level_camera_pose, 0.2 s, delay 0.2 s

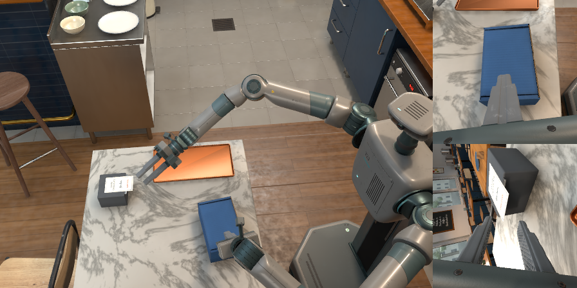R -315 1345 990, -73 37 -58, 42 91 5, 44. L 29 1270 685, -21 74 64, 95 0 32, 0. Base. Camera 1439, -1 75 66, 100 1 0
R421836497427537442542591505044 L507818421479574564595500532000 B500500500

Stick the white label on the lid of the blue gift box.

R420837497425537445542591504044
